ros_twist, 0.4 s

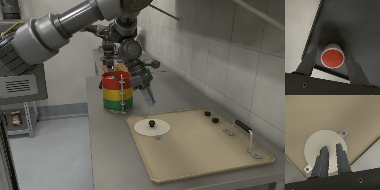R 497 -264 136, 31 -26 -92, -66 -75 0, 16. L 549 537 31, 0 1 -100, -16 -99 -1, 54. Base. Camera 133 -1055 484, 36 87 -35, 92 -38 0

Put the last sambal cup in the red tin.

right_twist: {linear: {x: 0.000, y: 0.000, z: 0.000}, angular: {x: 0.00, y: 0.00, z: 0.00}}
right_gripper: {position: 0.016}
left_twist: {linear: {x: 0.001, y: 0.000, z: -0.001}, angular: {x: 0.00, y: 0.00, z: 0.00}}
left_gripper: {position: 0.039}
cmd_vel: {linear: {x: 0.000, y: 0.000}, angular: {z: 0.000}}
